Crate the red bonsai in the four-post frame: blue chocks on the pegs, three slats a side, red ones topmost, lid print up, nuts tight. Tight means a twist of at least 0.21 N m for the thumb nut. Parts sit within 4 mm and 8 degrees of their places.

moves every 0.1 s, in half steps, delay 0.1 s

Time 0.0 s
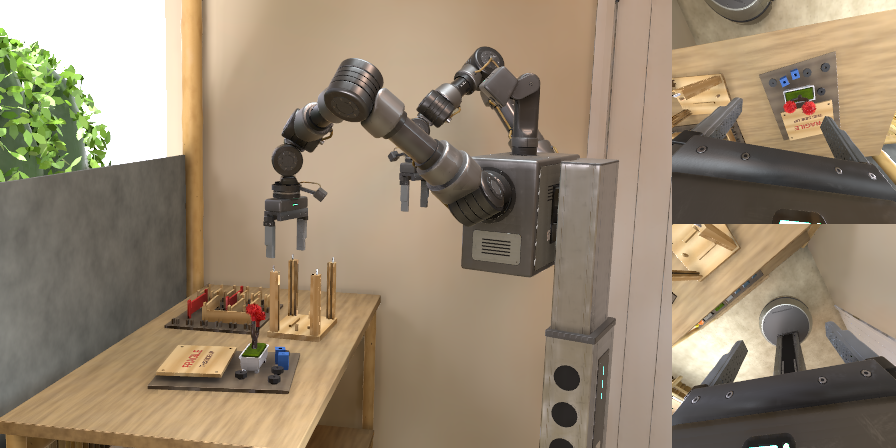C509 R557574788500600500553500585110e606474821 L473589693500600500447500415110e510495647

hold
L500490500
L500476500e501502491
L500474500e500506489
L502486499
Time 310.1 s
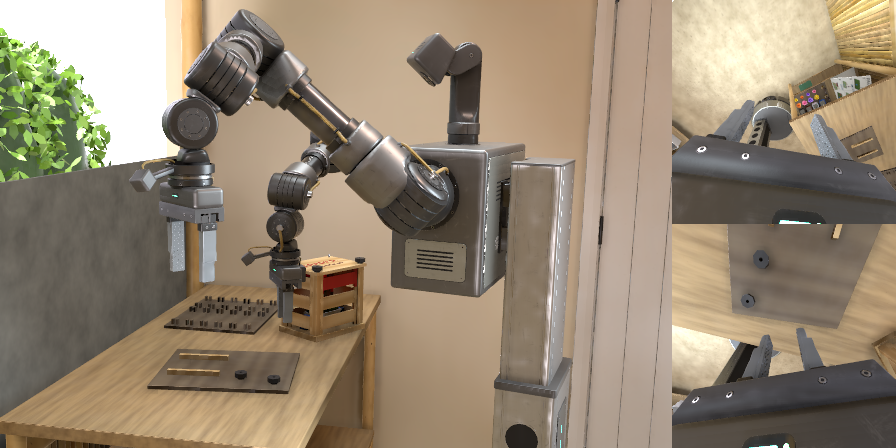C509 R473627676500600500466500594035e497529727 L450565524501600500438501578080e463480584

R481576422499502503500
R484576429
R488570447
R493560471500500500500
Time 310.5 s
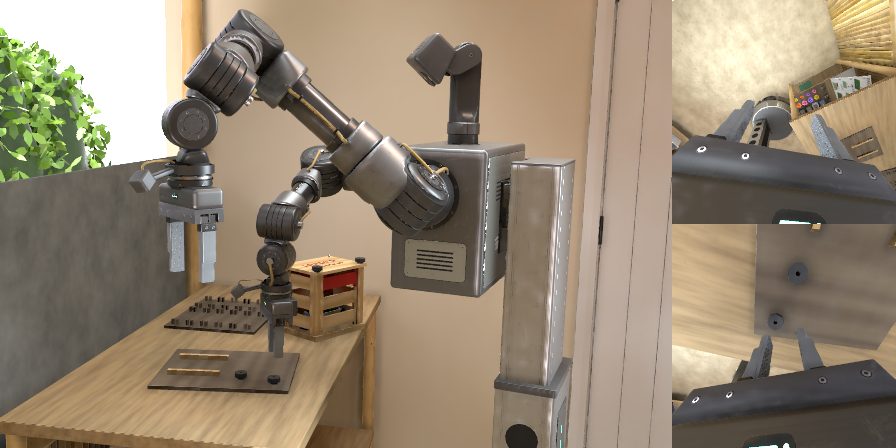C509 R469644660500600500467500594035e493545708 L450565524501600500438501578080e463480584

R496540491
R499518498
hold
hold
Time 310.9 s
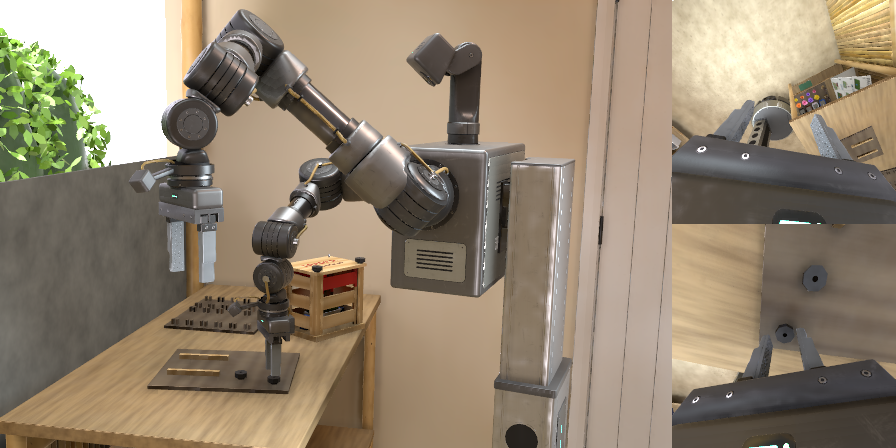C509 R469649658500600500467500594035e493549705 L450565524501600500438501578080e463479584

hold
R501512502
R503526503500498500500
R503532503e503534501
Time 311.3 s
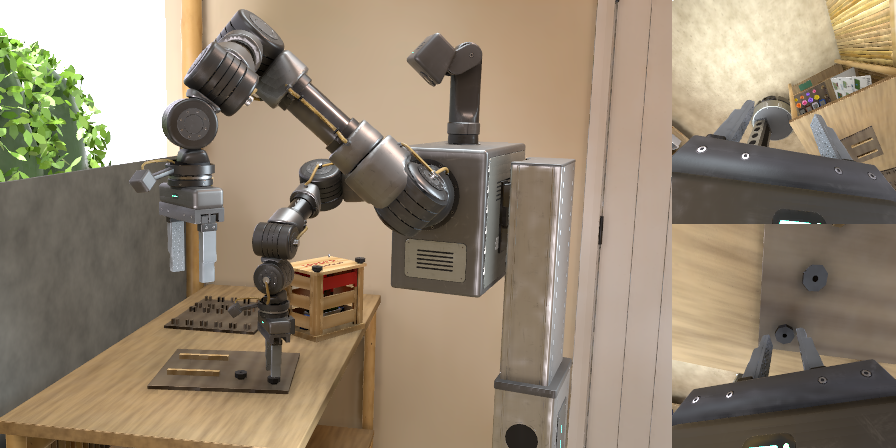C509 R469651658500600500467500594035e493551705 L450565524501600500438500578080e463480584

R501526502e503534501
R501516502
hold
hold
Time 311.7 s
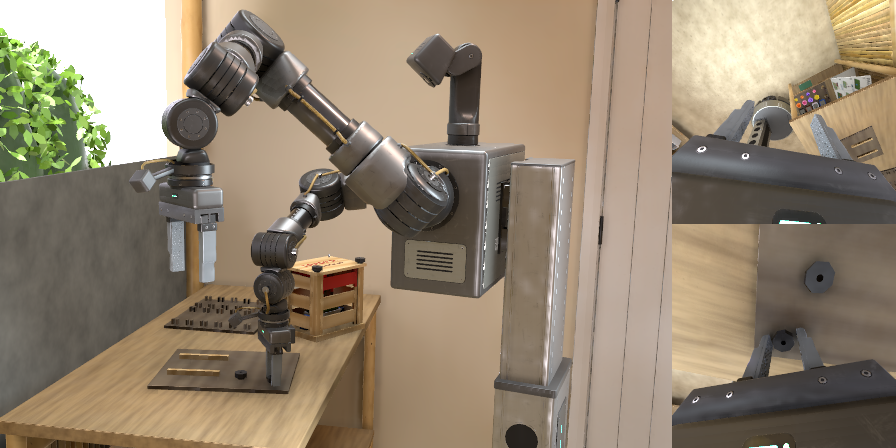C509 R469655659500600500466500594035e493555706 L450565524501600500438500578080e463480584

R502500499500500500465
R500500500
hold
hold
hold
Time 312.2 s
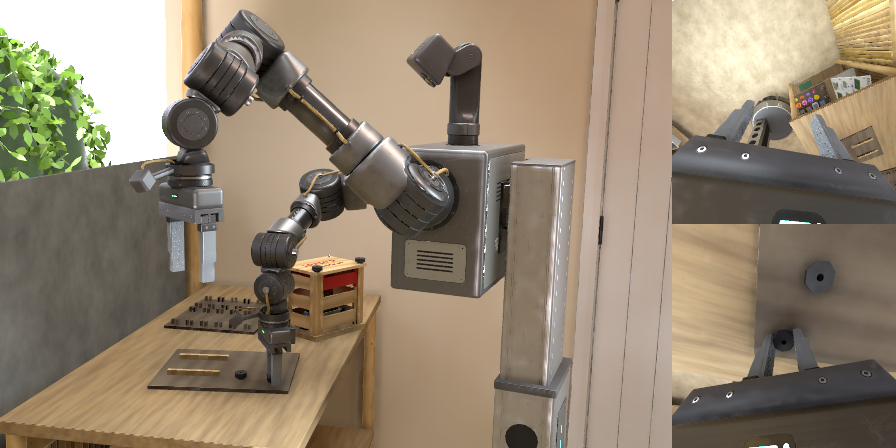C509 R469655659500600500466500594026e493555706 L450565524501600500438501578080e463480584

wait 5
R500474500
R501446504500498500500
R505428524500490500500
R510428550500480500500
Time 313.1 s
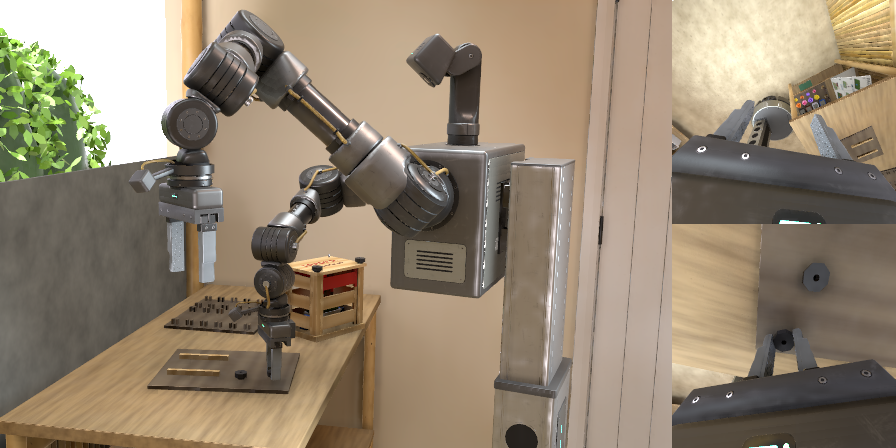C509 R469648659500600500465500594026e493549709 L450565524501600500438501578080e463480584

R514430572500470500500
R517434585499464498500
R519436589499462498500
R518436592500462500500
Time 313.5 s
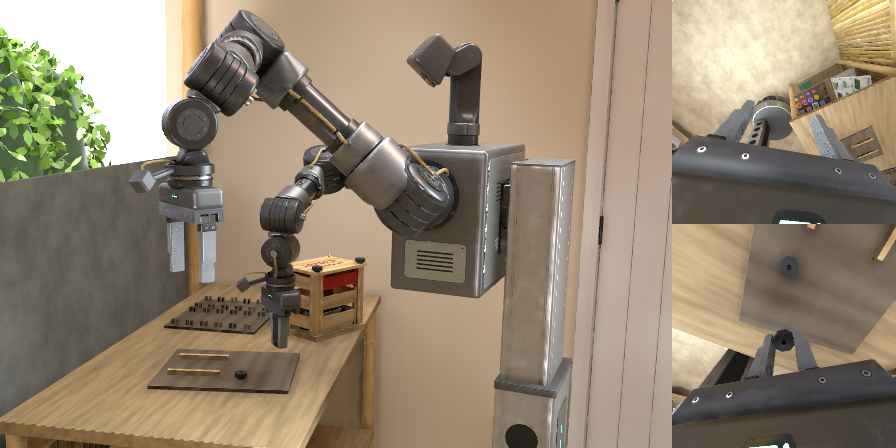C509 R472634674500600500446500584026e496537726 L450565524501600500438501578080e463480584

R519436589502462499500
R519436589502462499500
R519436591500462500500
R519438591499464498500
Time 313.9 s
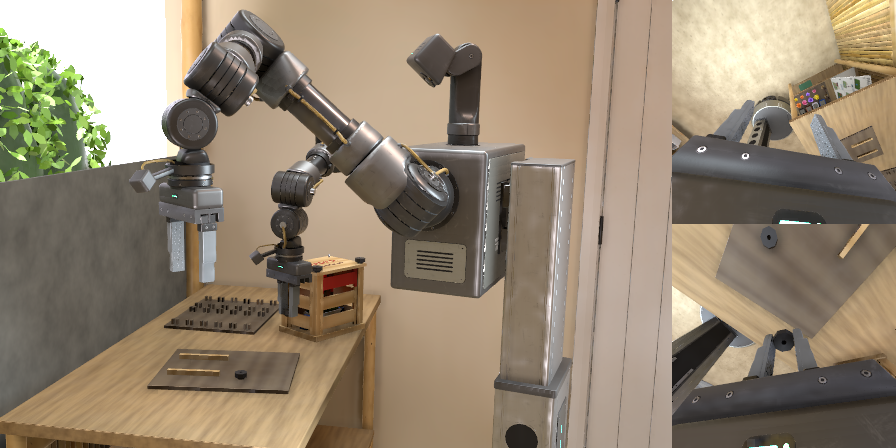C509 R476621692499600500425499567026e504525743 L450565524501600500438500578080e463480584

R518436592499462498500
R517436590502462499500e558442562
R519440589502462499500e561444558
R519444591500462500500e564452557
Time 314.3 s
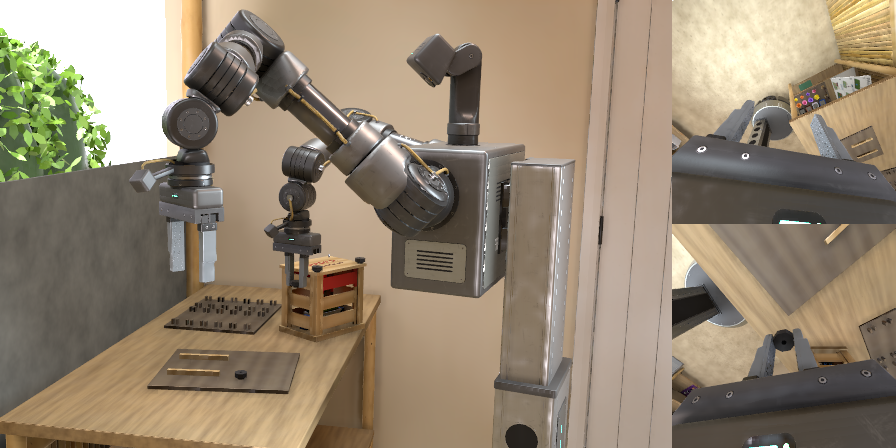C509 R480608711500600500411500545026e516514757 L450565524501600500438501578080e463479584

R518452594500462500500
R518460594500462500500
R518468594502460499500
R518476594502460499500
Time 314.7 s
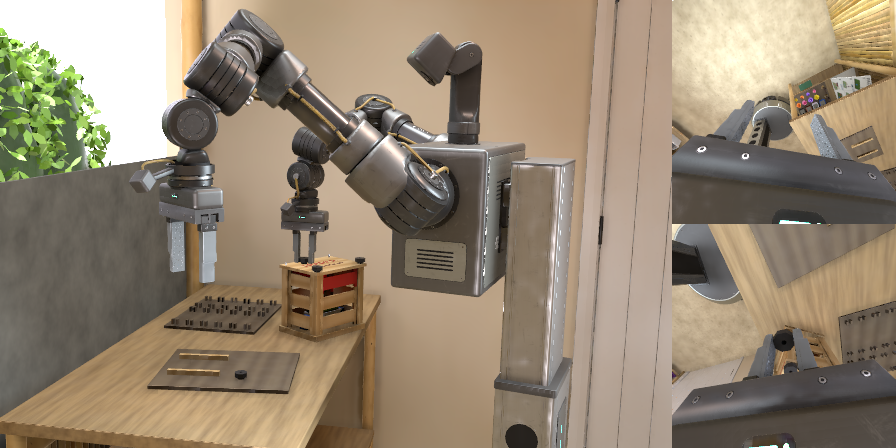C509 R484599729500600499402500519026e530508768 L450565524501600500438501578080e462479584

R518484592500460500500
R520492593500460500500e554492535
R519498595500460500500
R518500594502460499500
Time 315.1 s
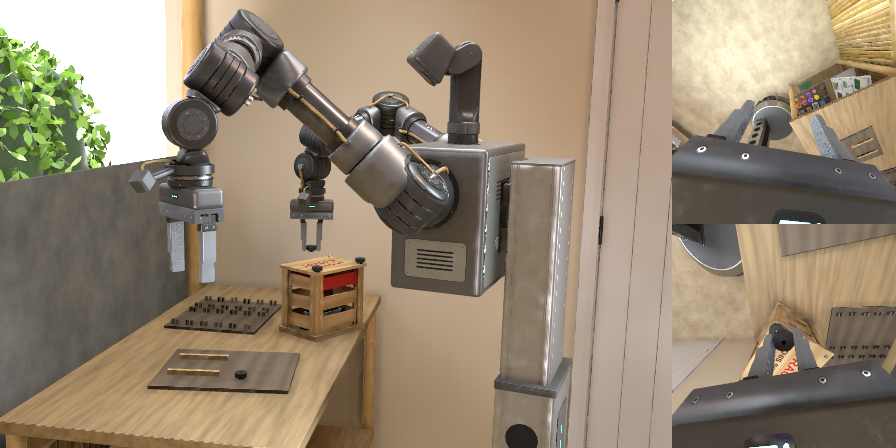C509 R487596748500600499400500491026e541507775 L450565524501600500438500578080e462479584

R518502592503462501500
R518502592503462501500
R520502593500460500500
R519500591500460500500
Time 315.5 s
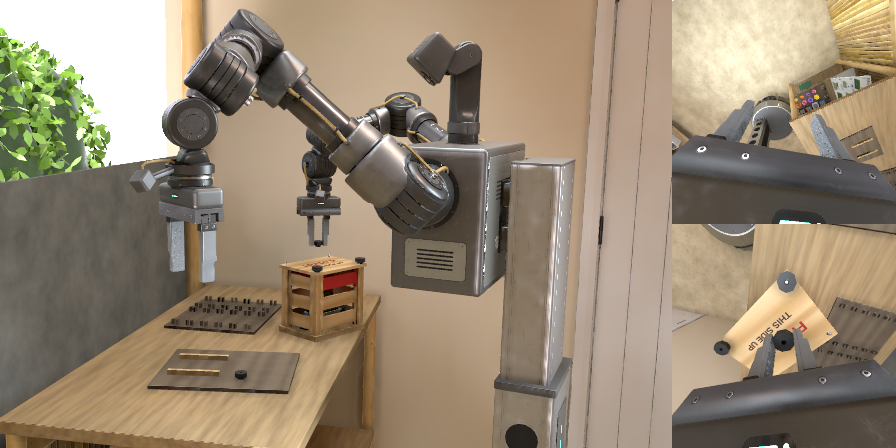C509 R491597767500600500406500465026e549508780 L450565524501600500438500578080e462479584

R518500594500460500500
R518502592502462499500
R519504591502462499500
R517506584503464501500
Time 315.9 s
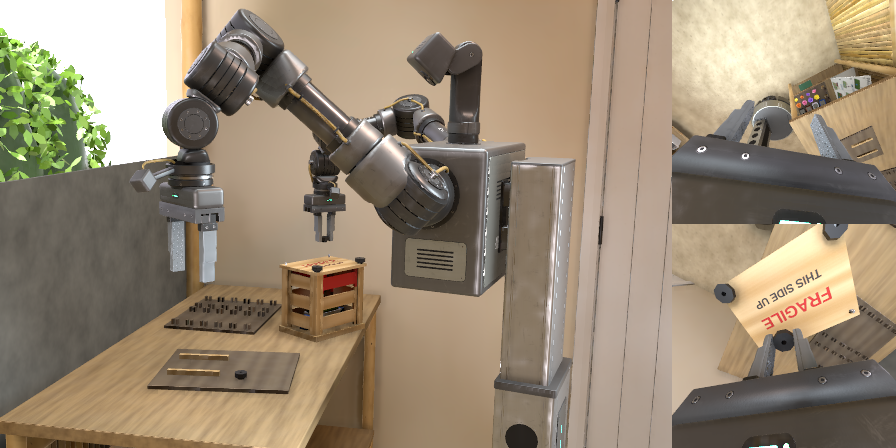C509 R495597786501600499420500441026e554510783 L450565524501600500438500578080e462479584

R513516563501472502500
R509524540500482500500
R505520518
R500508504
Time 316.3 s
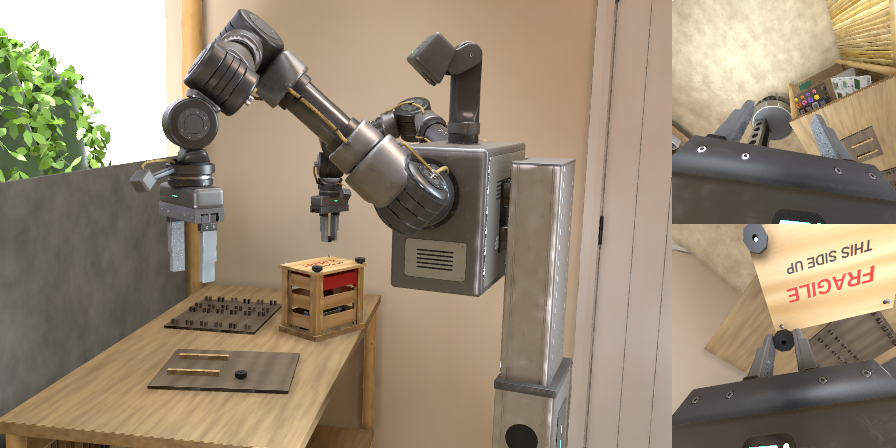C509 R497600798500600499431500428026e554512784 L450565524501600500438500578080e462479584

hold
hold
hold
hold
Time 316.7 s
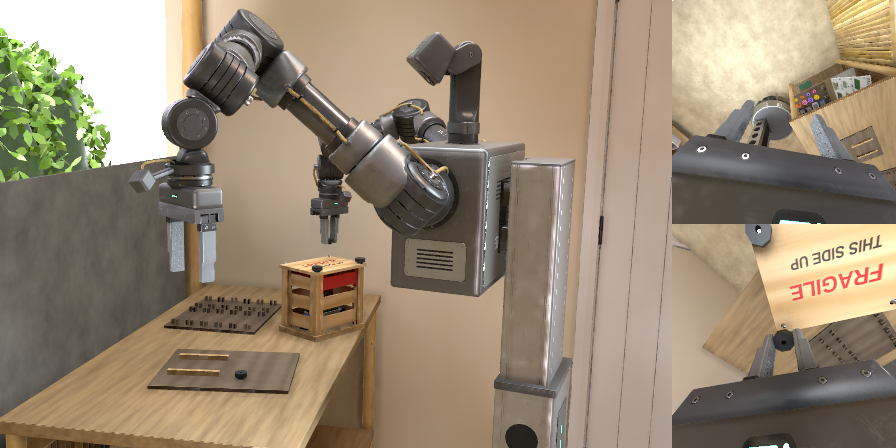C509 R497601798500600500431500427026e554512784 L450565524501600500438500578080e462479584

R500514500
R499528498
R499536498e499530509
R499532498e504534511
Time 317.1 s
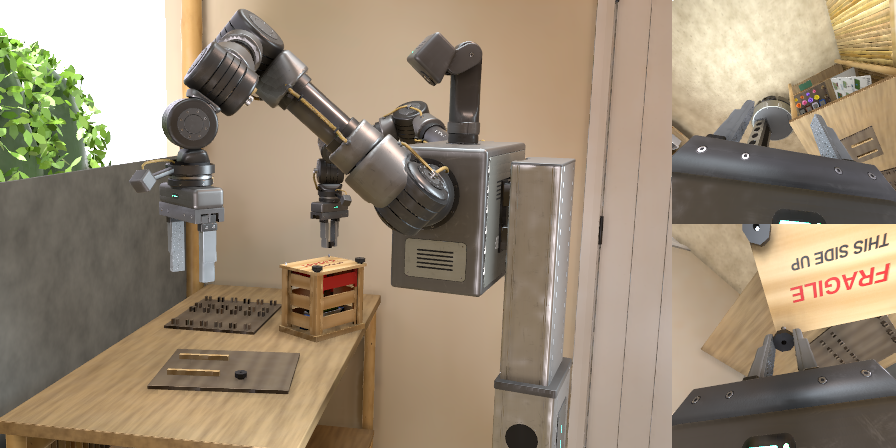C509 R497605797500600500431500427026e554515785 L450565524501600500438501578080e462479584

R500526500e504530509
R501518502
R500508500
hold
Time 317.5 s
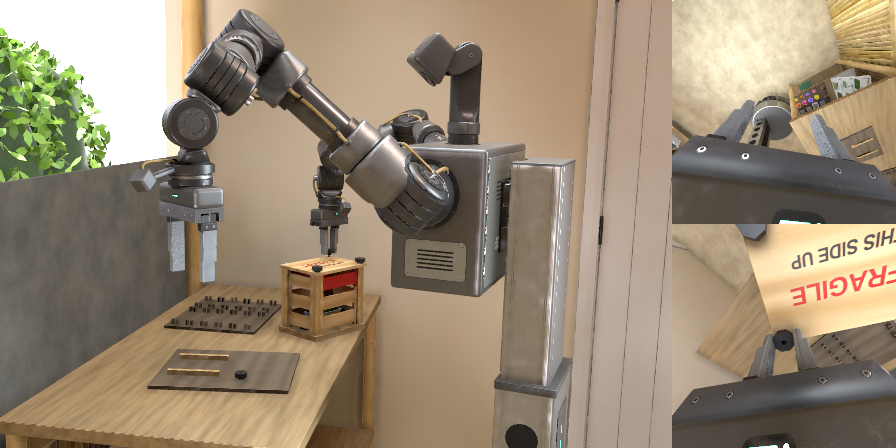C509 R497609797500600500431500428026e554519786 L450565524501600500438500578080e463479584

hold
hold
hold
hold
R500500500502542499500
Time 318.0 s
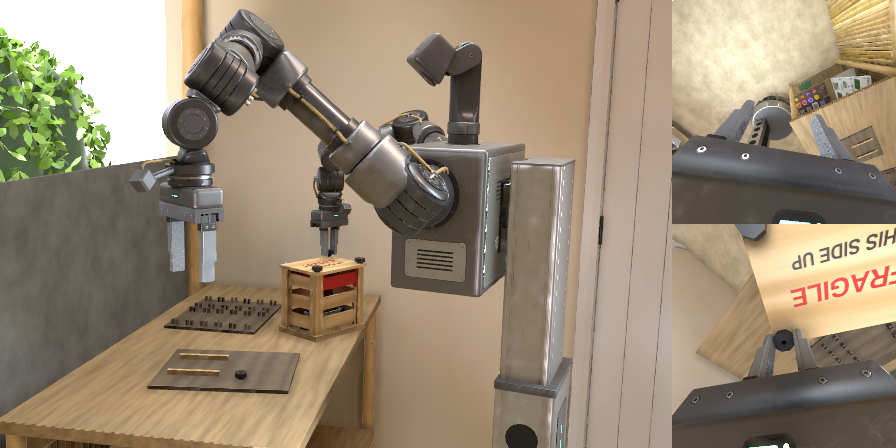C509 R497610797500600500431500428026e554520786 L450565524501600500438501578080e463479584

R500500500500584500500
R500500500500606500500
R500500500500606500500
R500500500500608500500e499512503
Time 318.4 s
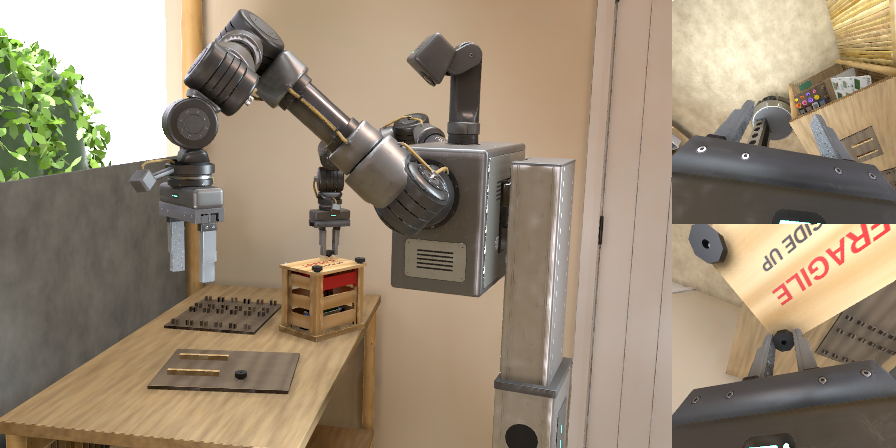C509 R497610797500600500403500474026e555523788 L450565524501600500438501578080e463479584

R500500500500608500500
R500500500500608500500e497496499
R500500500500602500500
R500500500500578500500
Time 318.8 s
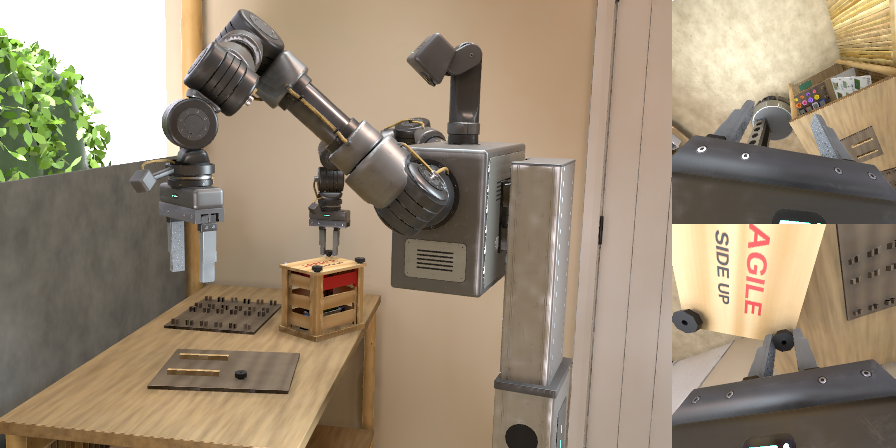C509 R497610797500600500412500548026e555523788 L450565524501600500438500578080e462479584

R500500500500554500500
R500500500500540500500e497492497
R500498500500536500500
R500498500500536500500
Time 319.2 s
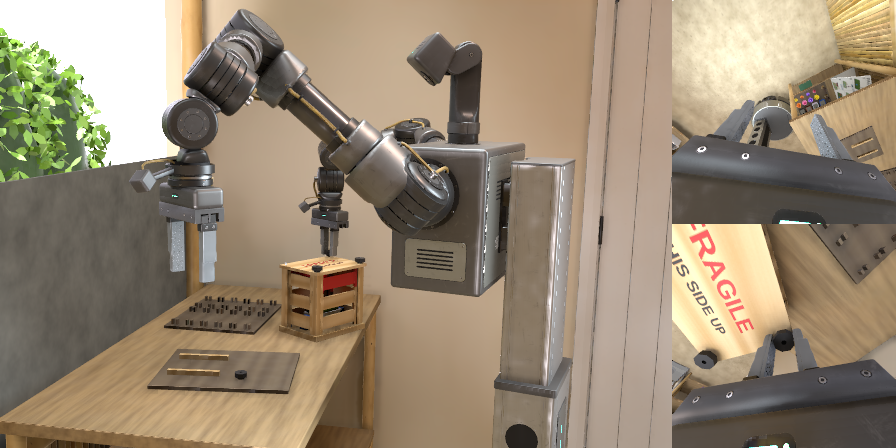C509 R497610797500600500434500575026e555524788 L450565524501600500438501578080e462479584

R500498500500540500500e497498499
R500498500500564500500
R500498500500584500500e496502500
R500498500500576500500e497496499
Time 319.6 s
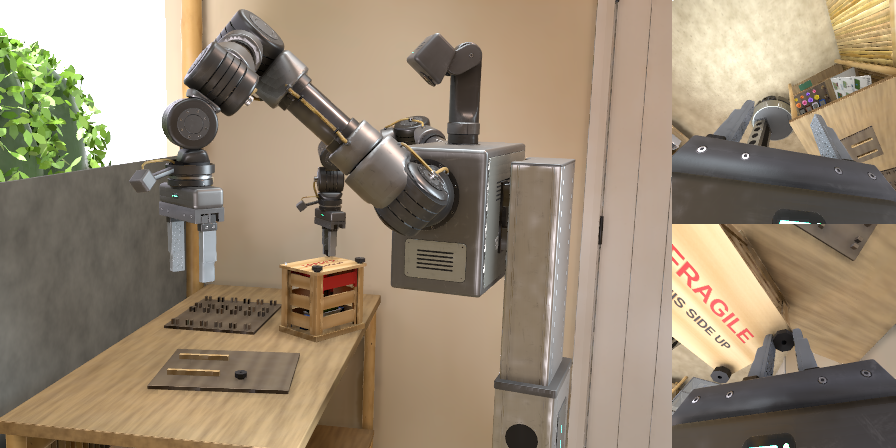C509 R497610797500600500470500595026e555524788 L450565524501600500438501578080e463479584

R500498500500552500500
R500498500500538500500
R500498500500536500500
R500498500500536500500
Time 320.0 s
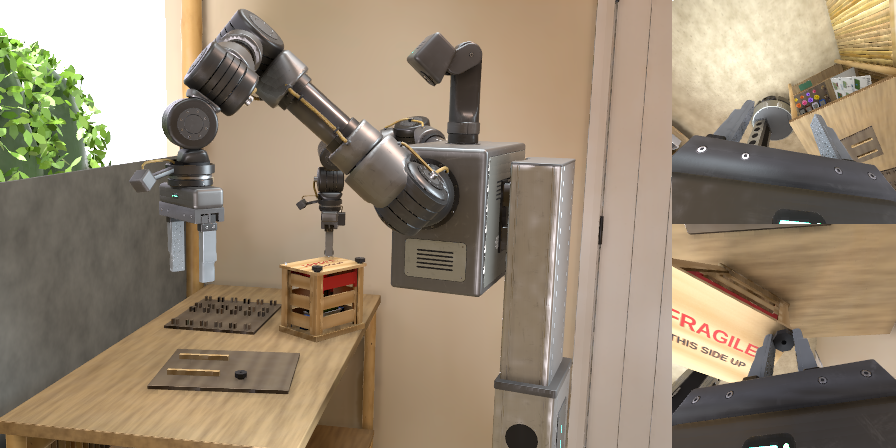C509 R497610797500600500507500600026e555524788 L450565524501600500438501578080e462479584

R500498500500540500500
R500498500500564500500e497492497
R500498500500590500500
R500498500500604500500e500500500
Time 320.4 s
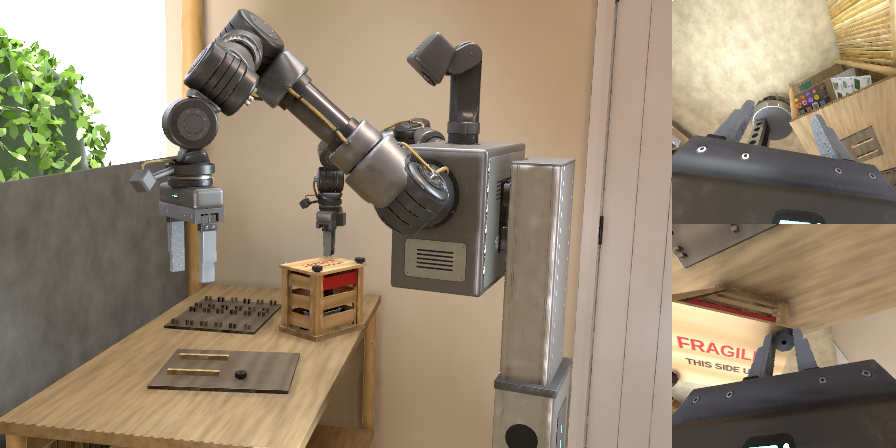C509 R497610797500600500543500590026e555524788 L450565524501600500438501578080e463480584

R500498500498598501512
R500498500500552500500
R500498500500498500500
R500500500500466500500
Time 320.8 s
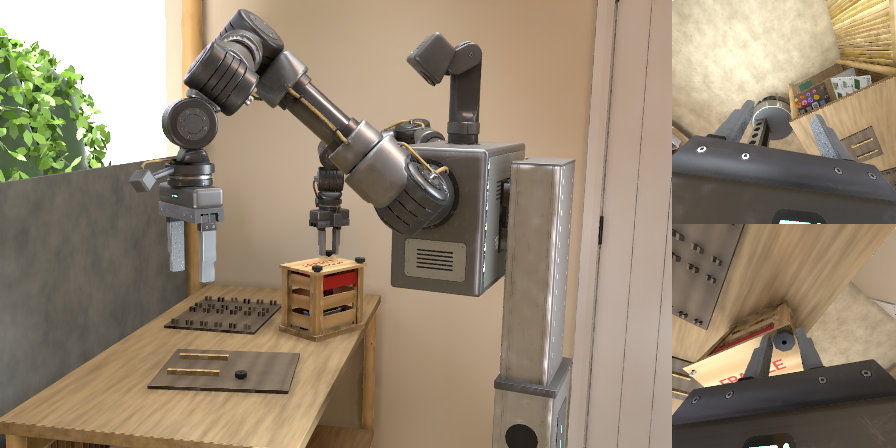C509 R497609798500600500581500558038e555525788 L450565524501600500438501578080e462479584

R500500500500460500500
R502500499500460500500
R502500499500456500500
R500500500500430500500e499486496
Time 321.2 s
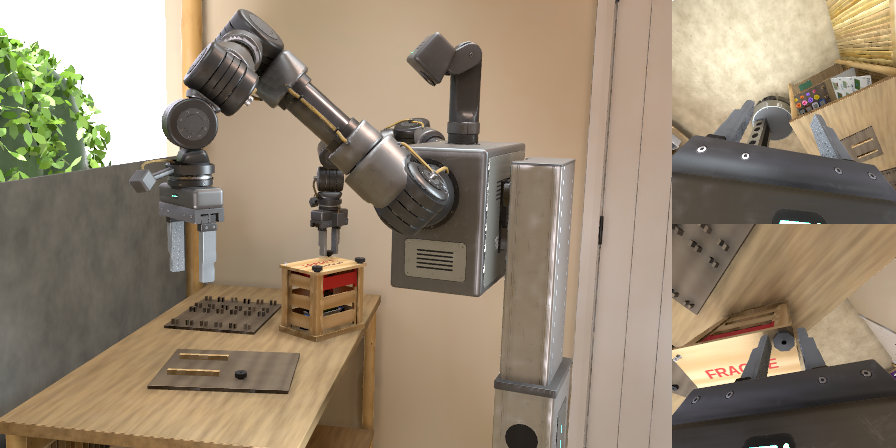C509 R497609797500600500562500578038e555524788 L450565524501600500438501578080e462479584

R500500500500402500500
R499500498500386500500
R499500498500382500500e495480493
R500500500500382500500
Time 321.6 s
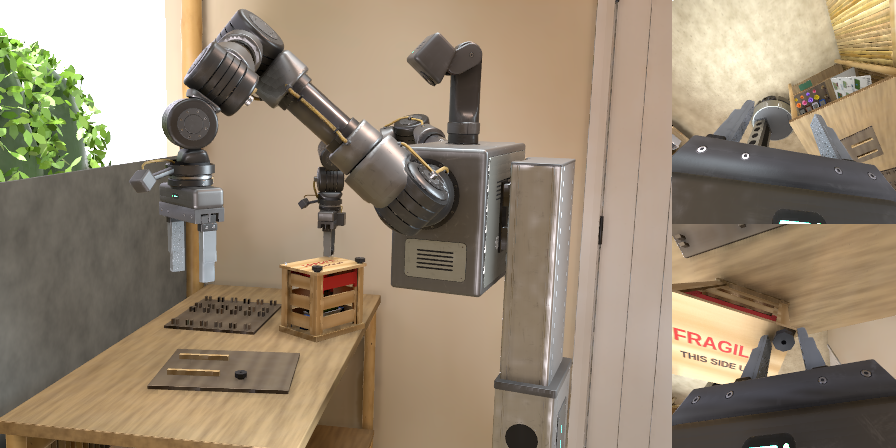C509 R497610797500600500509500600038e555522787 L450565524501600500438501578080e462479584

R501498502500382500500
R500498500500384500500e499496498
R500500500500384500500
R500502500500382500500e501506502
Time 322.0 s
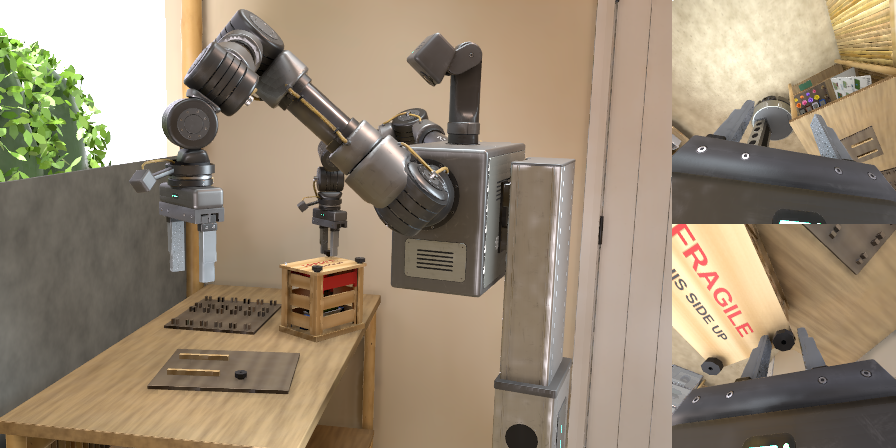C509 R497609797500600500433500574038e554519786 L450565524501600500438501578080e463480584

R500500500500380500500
R502500499500382500500e501504502
R500498500500382500500
R500500500500382500500e503502501
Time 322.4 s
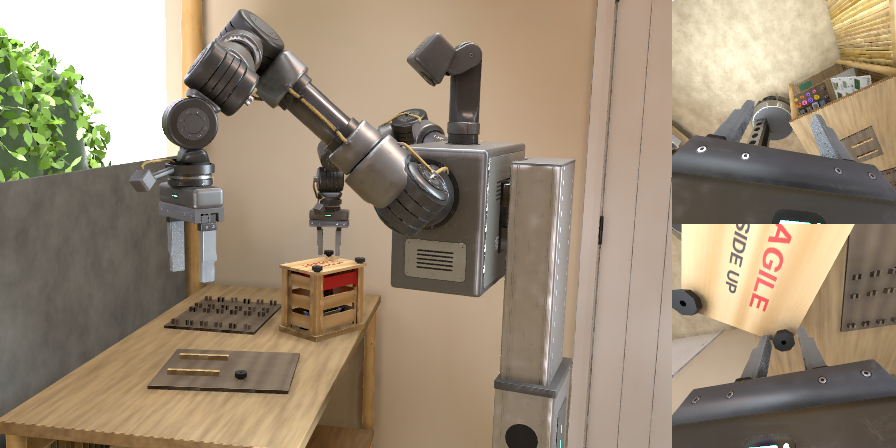C509 R497610797500600500400500501038e554519786 L450565524501600500438501578080e463479584

R500500500501382502500
R502500499500382500500e505504502
R500498500500382500500
R500500500500382500500e500500500
